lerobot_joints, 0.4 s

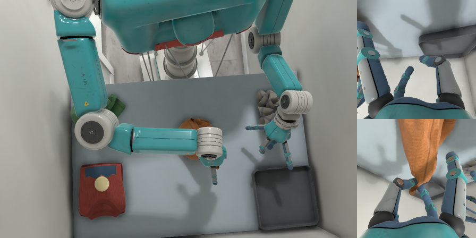R joints 70 20 -67 86 60 -82 -4, 486 -1 982, 23 12 -97, 16 97 16, 1, tips 0 -6 121, 76 0 122, 0 8 122, -75 0 122. L joints 14 -2 0 112 14 -88 -62, 494 188 947, 55 -31 -77, -20 85 -48, 22, tips 0 17 123, 96 0 109, 0 -18 123, -96 0 109. Torso joints 552. Base. Camera 456 -111 1932, -13 3 -99, 22 98 0
{"right_j1.pos": 70.0, "right_j2.pos": 20.5, "right_j3.pos": -67.0, "right_j4.pos": 85.9, "right_j5.pos": 60.3, "right_j6.pos": -82.1, "right_j7.pos": -3.6, "right_grip.pos": 1, "right_thumb_x.pos": 0.0, "right_thumb_y.pos": -6.5, "right_thumb_z.pos": 121.5, "right_index_x.pos": 75.6, "right_index_y.pos": 0.0, "right_index_z.pos": 122.0, "right_middle_x.pos": 0.0, "right_middle_y.pos": 7.7, "right_middle_z.pos": 121.9, "right_ring_x.pos": -75.4, "right_ring_y.pos": 0.0, "right_ring_z.pos": 122.0, "left_j1.pos": 13.7, "left_j2.pos": -2.0, "left_j3.pos": 0.5, "left_j4.pos": 111.8, "left_j5.pos": 14.4, "left_j6.pos": -88.4, "left_j7.pos": -61.6, "left_grip.pos": 17, "left_thumb_x.pos": 0.0, "left_thumb_y.pos": 17.5, "left_thumb_z.pos": 123.0, "left_index_x.pos": 96.1, "left_index_y.pos": 0.0, "left_index_z.pos": 108.6, "left_middle_x.pos": 0.0, "left_middle_y.pos": -17.9, "left_middle_z.pos": 123.1, "left_ring_x.pos": -96.0, "left_ring_y.pos": 0.0, "left_ring_z.pos": 108.8, "t1.pos": 552.5, "forward.pos": 0.0, "left.pos": 0.0, "turn_left.pos": 0.0}

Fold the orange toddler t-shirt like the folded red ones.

{"right_j1.pos": 69.2, "right_j2.pos": 24.6, "right_j3.pos": -64.1, "right_j4.pos": 95.1, "right_j5.pos": 54.4, "right_j6.pos": -85.0, "right_j7.pos": 12.7, "right_grip.pos": 0, "right_thumb_x.pos": 0.0, "right_thumb_y.pos": 22.7, "right_thumb_z.pos": 94.5, "right_index_x.pos": 76.1, "right_index_y.pos": 0.0, "right_index_z.pos": 121.3, "right_middle_x.pos": 0.0, "right_middle_y.pos": -31.2, "right_middle_z.pos": 78.7, "right_ring_x.pos": -75.3, "right_ring_y.pos": 0.0, "right_ring_z.pos": 122.0, "left_j1.pos": 13.6, "left_j2.pos": -2.0, "left_j3.pos": 0.5, "left_j4.pos": 111.8, "left_j5.pos": 14.4, "left_j6.pos": -88.4, "left_j7.pos": -61.6, "left_grip.pos": 17, "left_thumb_x.pos": 0.0, "left_thumb_y.pos": 17.5, "left_thumb_z.pos": 123.0, "left_index_x.pos": 95.3, "left_index_y.pos": 0.0, "left_index_z.pos": 109.4, "left_middle_x.pos": 0.0, "left_middle_y.pos": -18.0, "left_middle_z.pos": 122.7, "left_ring_x.pos": -96.4, "left_ring_y.pos": 0.0, "left_ring_z.pos": 108.8, "t1.pos": 552.5, "forward.pos": 0.0, "left.pos": 0.0, "turn_left.pos": 0.0}
